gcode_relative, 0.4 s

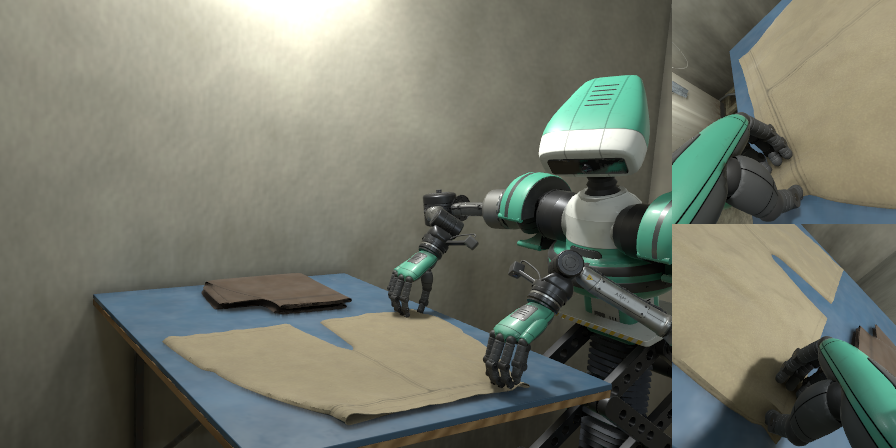R 446 -213 816, 0 0 -100, 99 11 0, 31, tips 15 23 124, 21 70 126, 4 69 125, -12 65 122, -28 68 109. L 550 208 817, 0 0 -100, -100 0 0, 31, tips 15 -24 124, 21 -70 126, 4 -70 125, -12 -65 122, -28 -66 109. Base. Camera 1463 1118 1270, -51 -85 -15, -86 51 5

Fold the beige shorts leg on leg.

T1 G91 G1 X-0.4 Y0.6 Z0.2 A0.0 B0.0 C0.0 S8.7
T1 M100 (thumb) 0.1 4.5 0.2
T1 M100 (index) 0.1 0.2 -0.4
T1 M100 (middle) 0.0 -5.6 0.2
T1 M100 (ring) 0.0 -7.1 0.1
T1 M100 (little) -0.2 -7.2 0.0
T2 G91 G1 X-0.1 Y0.3 Z0.5 A0.0 B0.0 C0.0 S17.3
T2 M100 (thumb) -0.8 -4.6 0.2
T2 M100 (index) 0.2 6.4 0.0
T2 M100 (middle) 0.1 5.1 0.2
T2 M100 (ring) 0.0 6.1 0.1
T2 M100 (little) -0.1 6.2 0.0
